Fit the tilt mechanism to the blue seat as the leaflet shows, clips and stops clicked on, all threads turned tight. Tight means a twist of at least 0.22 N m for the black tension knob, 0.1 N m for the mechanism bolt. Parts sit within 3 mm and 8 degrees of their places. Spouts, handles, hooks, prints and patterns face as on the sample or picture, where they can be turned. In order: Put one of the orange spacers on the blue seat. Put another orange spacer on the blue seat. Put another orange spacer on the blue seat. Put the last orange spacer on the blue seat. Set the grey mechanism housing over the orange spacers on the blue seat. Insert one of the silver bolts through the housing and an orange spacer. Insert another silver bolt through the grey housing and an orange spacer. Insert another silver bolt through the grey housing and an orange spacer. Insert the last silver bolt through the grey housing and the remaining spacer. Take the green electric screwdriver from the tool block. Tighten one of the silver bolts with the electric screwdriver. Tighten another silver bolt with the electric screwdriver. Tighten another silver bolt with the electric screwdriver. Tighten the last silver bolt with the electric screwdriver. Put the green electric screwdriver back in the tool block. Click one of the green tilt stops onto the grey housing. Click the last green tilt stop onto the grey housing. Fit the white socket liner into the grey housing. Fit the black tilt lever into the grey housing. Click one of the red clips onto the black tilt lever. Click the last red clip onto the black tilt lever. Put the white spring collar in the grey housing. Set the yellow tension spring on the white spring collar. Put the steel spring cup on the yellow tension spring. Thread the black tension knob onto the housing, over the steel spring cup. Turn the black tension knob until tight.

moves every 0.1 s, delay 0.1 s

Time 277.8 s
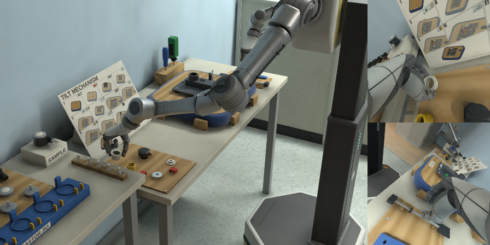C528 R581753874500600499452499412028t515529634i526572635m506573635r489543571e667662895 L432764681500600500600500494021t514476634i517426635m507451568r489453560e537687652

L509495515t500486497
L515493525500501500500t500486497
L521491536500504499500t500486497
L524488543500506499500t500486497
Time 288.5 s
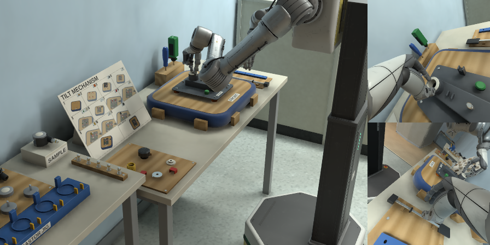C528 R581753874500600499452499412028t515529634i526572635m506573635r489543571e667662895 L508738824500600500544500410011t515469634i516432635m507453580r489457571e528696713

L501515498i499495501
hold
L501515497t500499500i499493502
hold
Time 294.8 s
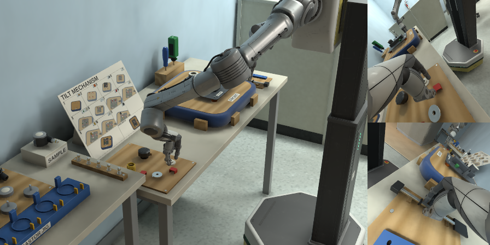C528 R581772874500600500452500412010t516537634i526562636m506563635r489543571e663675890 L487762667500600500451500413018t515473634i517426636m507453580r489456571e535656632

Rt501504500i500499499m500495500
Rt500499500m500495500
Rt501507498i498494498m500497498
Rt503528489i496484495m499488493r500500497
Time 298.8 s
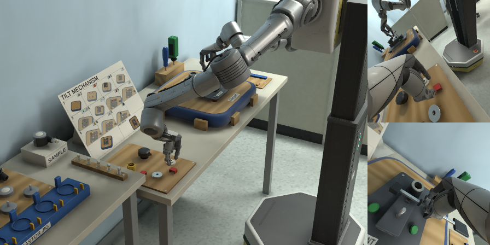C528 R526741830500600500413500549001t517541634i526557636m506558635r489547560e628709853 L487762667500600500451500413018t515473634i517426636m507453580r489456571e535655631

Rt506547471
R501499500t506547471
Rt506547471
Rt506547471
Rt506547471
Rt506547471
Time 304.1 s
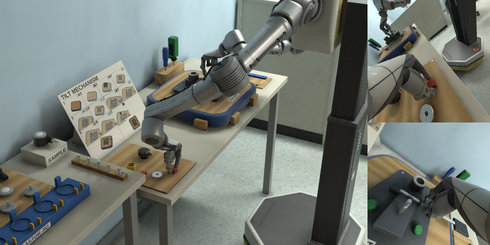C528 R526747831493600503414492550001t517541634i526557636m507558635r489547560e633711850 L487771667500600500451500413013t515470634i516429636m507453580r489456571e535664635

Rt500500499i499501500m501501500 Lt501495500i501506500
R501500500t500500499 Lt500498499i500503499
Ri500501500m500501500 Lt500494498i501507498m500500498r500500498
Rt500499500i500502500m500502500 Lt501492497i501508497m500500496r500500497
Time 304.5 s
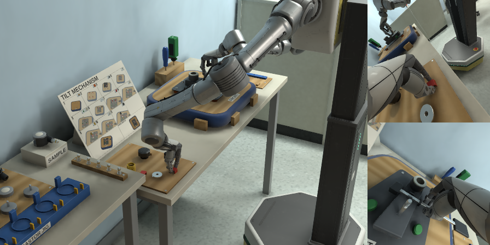C528 R526747831493600503414492550006t516538634i526559636m508560636r489547560e633711850 L487771667500600500451500413007t516466635i517433636m507453580r489456571e535664635

Rt499496500i500506499m500506499r500499502 Lt501492498r500500497
R501499501t499492500i500509499m499508499r500498505 Lt501492498i501507498m500500497r500500497
Rt499492501i500510500m499509500r500499506 Lt501492498m500500497r500500497
Rt499496501r500499506 Lt501492498m500500497r500500497
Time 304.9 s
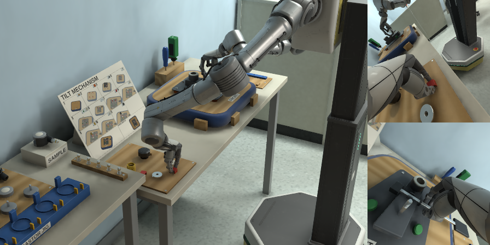C528 R526747831493600503414492550016t516534633i526565635m507566635r489546563e633711850 L487771667500600500451500413006t516466634i517434635m507453576r489456568e535664635

Rr500499505 Lt501492498m500500497r500500497
Rr500498504 Lt501492498m500500497r500499497
R501496500 L501497500
R501492500 L501493500t501492498m500499497r500499498e497494500
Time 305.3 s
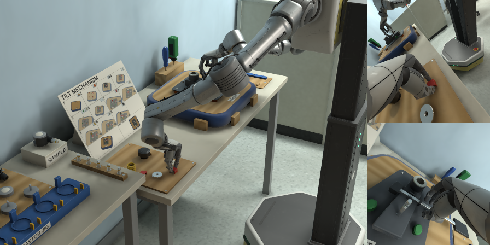C528 R526747831493600503414492550026t515529634i526571636m507571635r489544570e633711851 L487771667500600500451500413006t516465634i517433635m507453572r489456564e535664635

R502488500r500500501 L502490502
R502487501 L502488505
R507487502 L504487512
R515488505500498500500 L507486524
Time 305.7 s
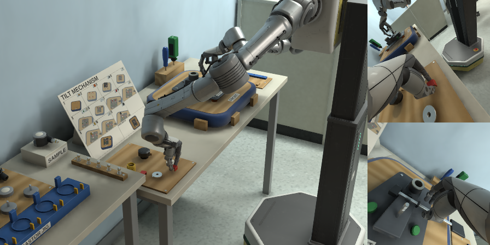C528 R526743831493600503414492550026t515529634i526572636m507572635r489543571e632711851 L487768667500600500451500413007t516465634i517433635m507452570r489455562e535660634

R526489508500494499500e520493519 L510486536
R535491511500489498500e531488528 L512486546
R541492513500485498500e539484532 L512486551
R543493514499483498500e544479534 L512487552
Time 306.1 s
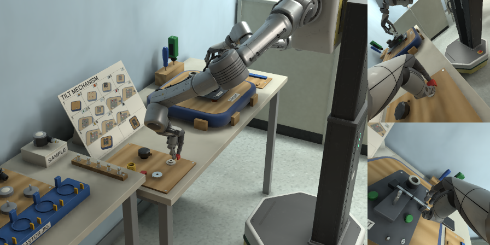C528 R535738834493600503410493542026t515529634i526572636m507572635r489543571e641708858 L490763682500600500451500413007t516465634i517433635m507452570r489455562e534656633

R544493514499482498500 L512488552
R545494514500482498500 L513488552
R545494514500482498500 L513488552e489504513
R545494514499482497500 L513488552e488505515
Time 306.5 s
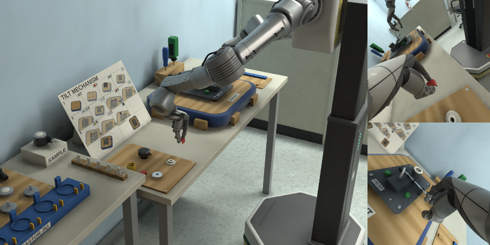C528 R554736840495600502402495518026t515529634i526572636m507572635r489543571e660698872 L495758704500600499451500413007t516465634i517433635m507452570r489455562e531656636

R544494514499482497500 L513488552e487506517
R544494514499482498500 L513488553e487508519
R541495513499485498500 L512488552e487510522
R536495511499489498500 L512488551e487511524
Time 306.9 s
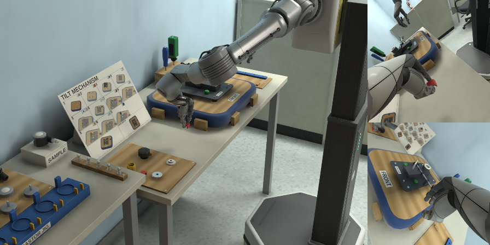C528 R572733846498600501400498491026t515529634i526572636m507572635r489543571e678678884 L500753727500600499451500413007t516465634i517433635m507452570r489455562e525658643

R527496508499493499500 L512489551
R518497505 L512489551
R510498503 L512488552501499501500
L513488552
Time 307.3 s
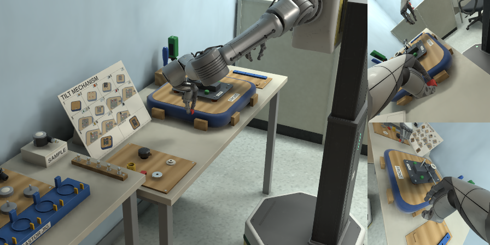C528 R584732849500600500402499480026t515529634i526572636m507572635r489543571e688664888 L504749749501600499451500413007t516465634i517433635m507452570r489455562e519663654

L513488551
L512488551
L512488551
L512488551
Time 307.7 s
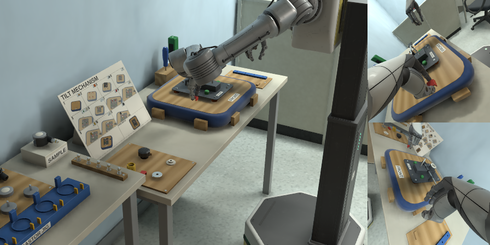C528 R585732850500600500402500480026t515529634i526572636m507572635r489543571e689663888 L509744771500600500452500412007t516465634i517433635m507452570r489455562e514669669

L512488551
L512488550
L513488550
L512489551e496501549
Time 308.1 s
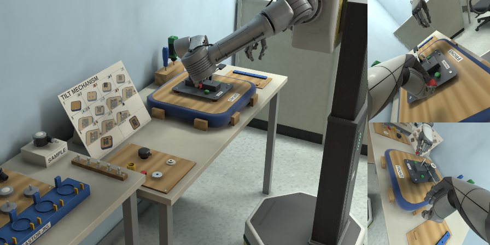C528 R585732850500600500402500480026t515529634i526572636m507572635r489543571e689663888 L514739794500600500452500412007t516465634i517433635m507452570r489455562e511673688

L511491546
L510494539
L507499527
L504504515
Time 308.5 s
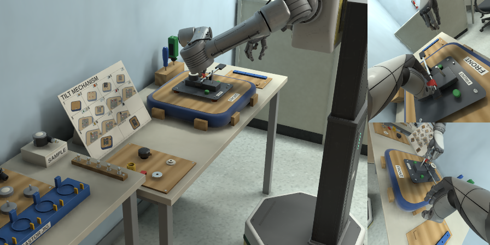C528 R585732850500600500402500480026t515529634i526572636m507572635r489543571e689663888 L519736816500600500452500412007t516465634i517433635m507452570r489455562e511674709

L502508505
L501510500
L500507498
hold
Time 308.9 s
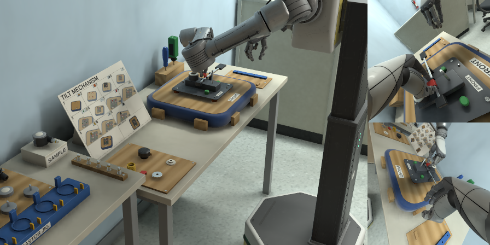C528 R585732850500600500402500480026t515529634i526572636m507572635r489543571e689663888 L519739819500600500452500412007t516465634i517433635m507452570r489455562e512676711

L501500499500500500500
hold
hold
hold
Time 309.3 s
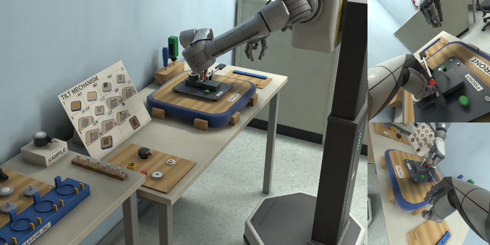C528 R585732850500600499402500480026t515529634i526572636m507572635r489543571e689663888 L519740819500600500452500412007t516465634i517433635m507452570r489455562e512676712

R500499498 L500499498
R500499497 L500499497
R500499497
hold
hold
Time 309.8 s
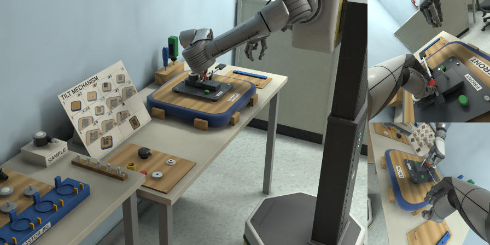C528 R585732849500600500402500480026t515529634i526572636m507572635r489543571e689663888 L519740818500600500452500412007t516465634i517433635m507452570r489455562e512676711

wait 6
L500499499500498500500
L500500499500497500500
L500501498
L500501498
L500502499
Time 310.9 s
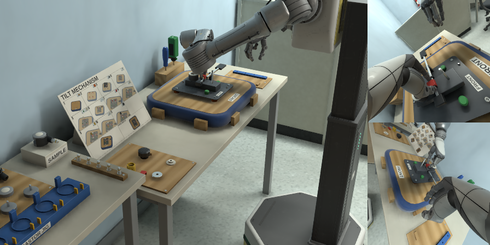C528 R585732849500600499402500480026t515529634i526572636m507572635r489543571e689663888 L519740818500600500454500411007t516465634i517433635m507452570r489455562e512677711

L501503499
L501504499
L501504499
L501503499
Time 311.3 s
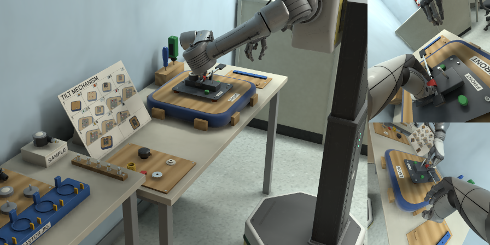C528 R585732849500600499402500480026t515529634i526572636m507572635r489543571e689663888 L519742818500600500454500411007t516465634i517433635m507452570r489455562e513678711

hold
hold
hold
Lt501496499i501504499
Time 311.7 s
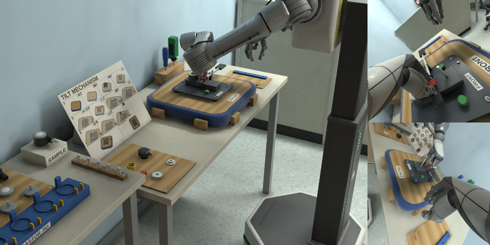C528 R585732849500600500402500480026t515529634i526572636m507572635r489543571e689663888 L519743818500600500454500411007t516465634i517433635m507452570r489455562e513678711

Lt500499500i500501500
Lt500501500i500499500
hold
Lt500501500i500499500
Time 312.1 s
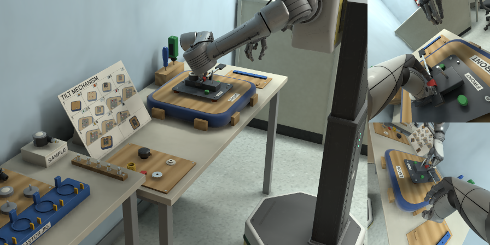C528 R585732849500600499402500480026t515529634i526572636m507572635r489543571e689663888 L519743818500600500454500411009t516467634i517432636m507452570r489455562e513678711

Lt500501500i500499500
Lt500503500i500497500
Lt500502500
Lm500500502r500501502
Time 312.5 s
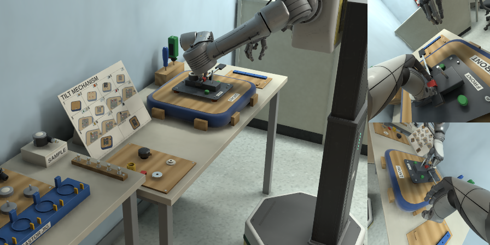C528 R585732849500600500402500480026t515529634i526572636m507572635r489543571e689663888 L519743818500600500454500411012t515469634i517430636m507452570r489455562e513678711

Lr500501505
L500497498m500503505r500501506
L500495498m500501504r500501506
L500493498r500500504
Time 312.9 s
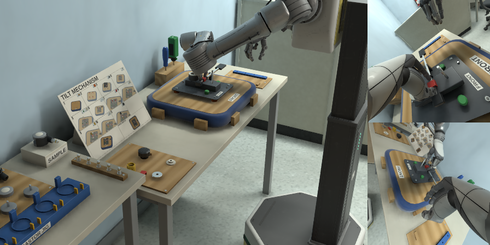C528 R585732849500600499402500480026t515529634i526572636m507572635r489543571e689663888 L519742818500600500454500411012t515469634i517429636m507454573r489456567e513678711

L500492498m500500502
L499494498m500500502r500500501
Lm500500502r500500501
L500499499m500500502
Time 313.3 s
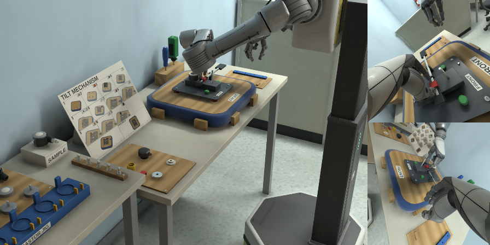C528 R585732849500600499402500480026t515529634i526572636m507572635r489543571e689663888 L519740818500600500454500411012t515469634i517429636m507454576r490457571e512677711

Lm500500502
Lm500500502
L501499498t501497500i500504500m500499503
Lt501495500i500505500
Li500506500
Lt501496500i500506500
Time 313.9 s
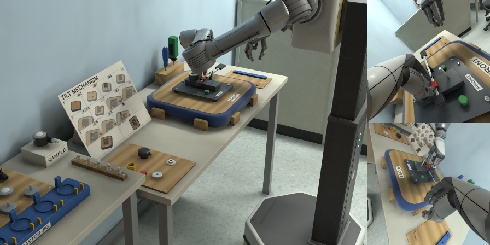C528 R585732849500600500402500480026t515529634i526572636m507572635r489543571e689663888 L519740818500600500454500411008t516467634i517432636m507453580r489456571e512677711

Lt501496500i501506500
Lt501496500i501506500
Lt501496500i501506500
Lt501496500i501506499
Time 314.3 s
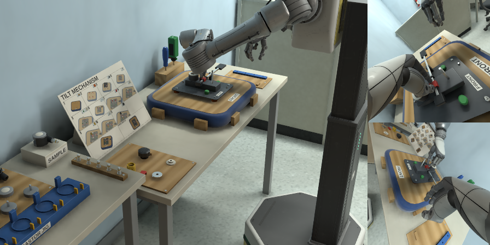C528 R585732849500600499402500480026t515529634i526572636m507572635r489543571e689663888 L519740818500600500454500411000t517461634i518439636m507453581r489456571e512677711

Lt500496500
Lt501496500i500502500
L500500499t501496500
L500502499t500496499i500505499m500500499r500500499
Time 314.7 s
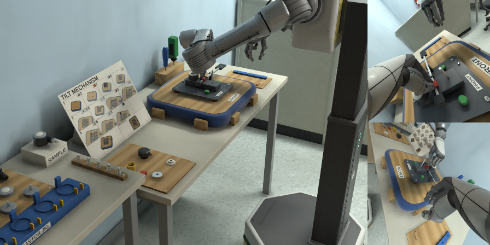C528 R585732849500600499402500480026t515529634i526572636m507572635r489543571e689663888 L519740818500600500454500411000t517458635i518443636m507453581r489456571e512677711

L500504499t501492497i502509497m500500496r500500497
L500505498t501495498i501506498r500500497
L500506498t500495499i500503499m500500496r500500497
L501509498m500500499r500500499
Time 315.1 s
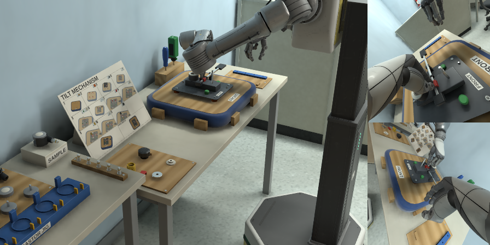C528 R585732849500600500402500480026t515529634i526572636m507572635r489543571e689663888 L518741818500600500454500411000t517458635i519446635m507453577r489456569e512677711

L500513498i500501500m500500501r500500501
R499500499 L500516497t501496499i500499500m500500503r500500502
L499518497r500500502
Lt502488497i501506498
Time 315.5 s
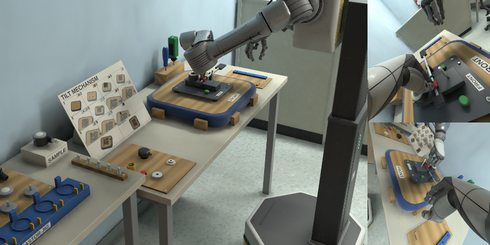C528 R585731849500600500402500480026t515529634i526572636m507572635r489543571e689663888 L519741819500600501454501411000t517459635i518447635m507453577r489456569e513678711

Lm500500497r500500497
hold
L499515495t501495499i500497501m500500497
L499509496m499500500r500500501
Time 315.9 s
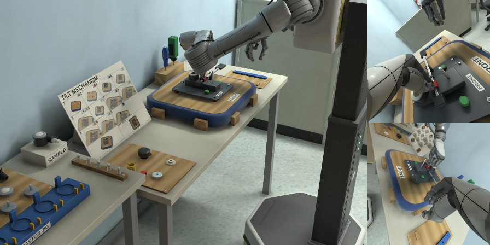C528 R585732849500600500402500480026t515529634i526572636m507572635r489543571e688664888 L519741819500600501454501411000t517459636i519448635m507453576r489456567e513678712

L499503496m500500502r500500503
L500496496m500500504r500500503
L500493497t501493498i500502499
Lt501492498i500505498m500500501
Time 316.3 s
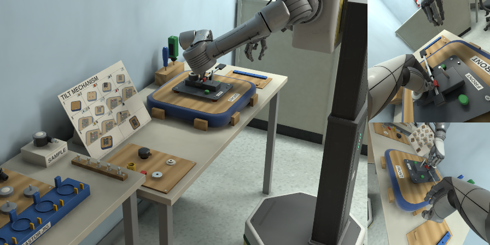C528 R584732850500600499402500480026t515529634i526572636m507572635r489543571e689664888 L518741818500600500454500411000t517457635i518444636m507453578r489456569e512677711

Lt501492498i501506498m500500498r500500499
Lt501491497i501508497m500500497r500500497
Li501508498m500500497
Lt501492498m500500497r500499497
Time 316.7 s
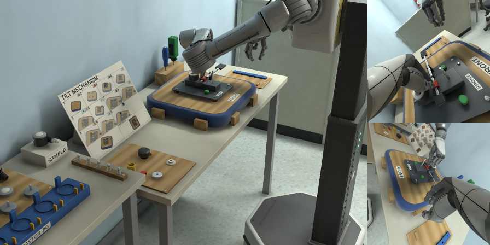C528 R585732849500600500402500480026t515529634i526572636m507572635r489543571e689663888 L518740818500600500454500411000t517455635i518444636m507453577r489456568e512677711

Lt501492498m500500497
Lt501494498i501506498
Lt501497498i501503499m500500501r500500501
Lm500500503r500501503
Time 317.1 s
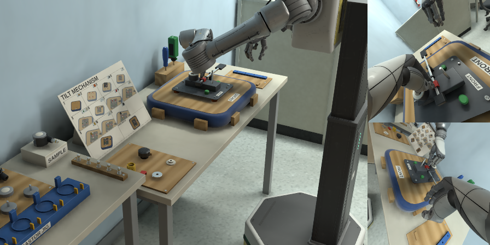C528 R585732849500600500402500480026t515529634i526572636m507572635r489543571e689663888 L518740818500600500454500411000t517456635i518444636m507453573r489455565e512677711

Lt501494498i501504499
Li500505498m500500501r499500500
L501497499t501496499i500503499
L501493499t499505499i499495500m500500502r500500501
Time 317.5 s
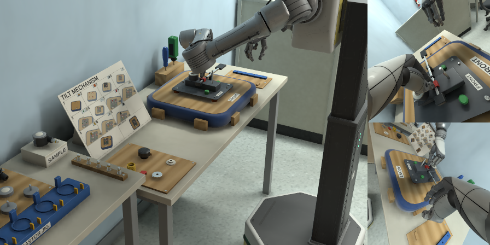C528 R585732849500600499402500480026t515529634i526572636m507572635r489543571e689663888 L518740818500600500454500411000t517456635i518444636m507453576r489456567e512677711

L499490494t498512499i499486500m500500504r501501504
L496490487t498514500i499485500
L491494476500498500500r500500502
L486498463500495500500t499504500i499496500
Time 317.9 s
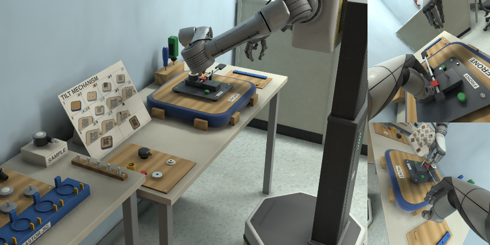C528 R585732849500600499402500480026t515529634i526572636m507572635r489543571e689663888 L517736815500600500455500411011t515468634i517430636m507453580r490457571e511675708

L483502453500491500500
L481505448500488500500
L481506447500484500500
L480507447500482500500
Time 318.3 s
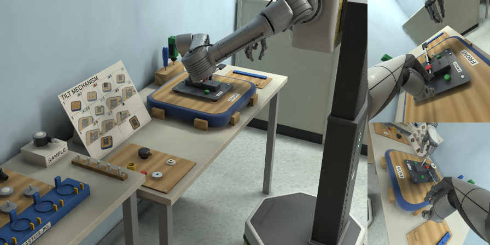C528 R585732849500600499402500480026t515529634i526572636m507572635r489543571e689663888 L509737795500600500468500405014t515470634i516428636m507453580r489457571e512675689

L480507447500481500500
L480507447500480500500
L481506447500480500500
L481506447500481500500
